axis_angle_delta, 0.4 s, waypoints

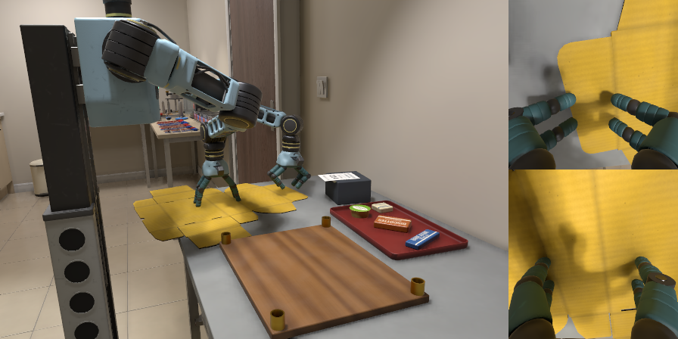R 293 133 14, 0 1 -100, -100 -1 0, 112, tips 19 -66 131, 19 65 131, -19 66 131, -19 -67 130. L 543 132 17, -9 0 -100, -100 -1 9, 40, tips 19 28 112, 19 -28 113, -19 -28 113, -19 28 113. Base. Camera 58 -1046 401, 29 93 -24, 95 -30 -4

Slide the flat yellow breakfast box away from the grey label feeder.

right position: 2.6 0.2 0.8; rotation: -0.03 0.01 1.00 5.4; gripper: 10.7; thumb: 0.0 0.6 0.2; index: 0.0 -0.1 0.1; middle: 0.0 0.0 0.0; ring: 0.0 0.3 0.1
left position: 0.0 0.0 0.2; thumb: 0.0 0.0 0.0; index: 0.0 -0.1 0.0; middle: 0.0 0.0 0.0; ring: 0.0 0.1 0.1
base: 0.0 0.0 0.0
